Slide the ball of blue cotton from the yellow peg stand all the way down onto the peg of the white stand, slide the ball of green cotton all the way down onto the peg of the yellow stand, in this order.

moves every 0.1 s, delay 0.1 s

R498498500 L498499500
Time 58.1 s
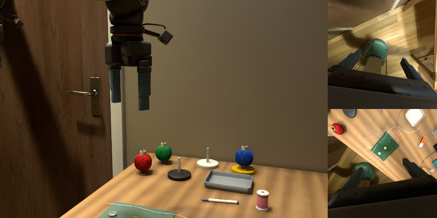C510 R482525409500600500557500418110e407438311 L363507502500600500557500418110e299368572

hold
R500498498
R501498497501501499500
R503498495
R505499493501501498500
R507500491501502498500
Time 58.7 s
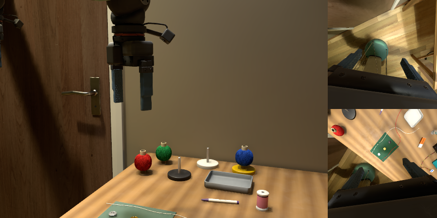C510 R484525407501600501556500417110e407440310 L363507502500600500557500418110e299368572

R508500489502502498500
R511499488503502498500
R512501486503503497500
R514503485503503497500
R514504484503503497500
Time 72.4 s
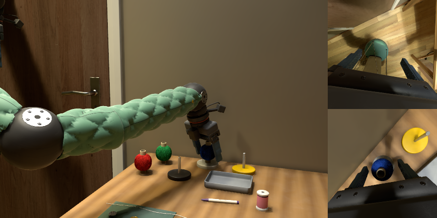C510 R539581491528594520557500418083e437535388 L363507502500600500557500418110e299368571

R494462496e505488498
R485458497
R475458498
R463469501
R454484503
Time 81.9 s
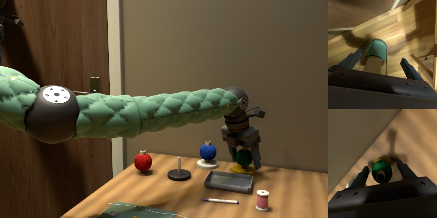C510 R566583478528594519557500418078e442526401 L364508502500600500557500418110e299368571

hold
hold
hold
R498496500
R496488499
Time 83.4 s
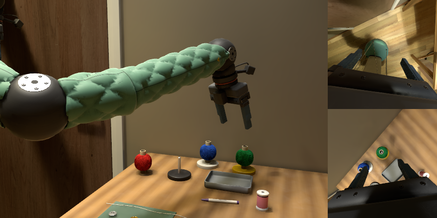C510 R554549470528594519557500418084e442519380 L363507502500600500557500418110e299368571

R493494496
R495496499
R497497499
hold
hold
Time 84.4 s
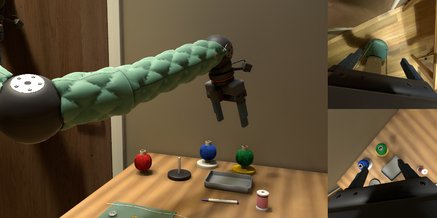C510 R551548468528594519557500418084e441519376 L363507502500600500557500418110e299368571

hold
hold
hold
hold
hold
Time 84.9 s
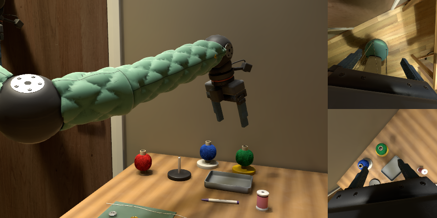C510 R551548468528594519557500418084e441519376 L363507502500600500557500418110e299368571

done
